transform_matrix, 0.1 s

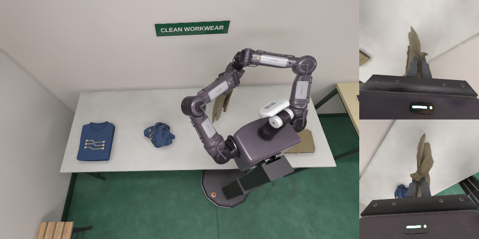R 525 -96 497, 5 13 -99, -86 -51 -11, 8. L 456 22 497, 16 -5 -99, 85 51 11, 8. Base. Camera -117 483 1554, 42 -13 -90, -37 -93 -4
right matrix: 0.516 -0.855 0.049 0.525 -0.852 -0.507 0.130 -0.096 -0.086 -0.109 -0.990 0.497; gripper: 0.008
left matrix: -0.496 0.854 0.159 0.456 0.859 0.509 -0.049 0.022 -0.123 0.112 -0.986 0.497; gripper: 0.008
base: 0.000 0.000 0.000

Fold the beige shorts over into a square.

right matrix: 0.426 -0.901 0.081 0.524 -0.902 -0.415 0.121 -0.097 -0.075 -0.124 -0.989 0.498; gripper: 0.007
left matrix: -0.411 0.898 0.161 0.468 0.903 0.424 -0.061 0.026 -0.123 0.120 -0.985 0.497; gripper: 0.004
